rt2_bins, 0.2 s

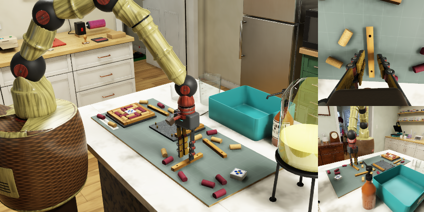R 268 -550 56, 0 0 -100, -30 -96 0, 32. Base. Camera -879 -1191 832, 76 51 -40, 54 -84 -5

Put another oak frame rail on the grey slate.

0 128 128 117 128 128 128 192 128 128 128
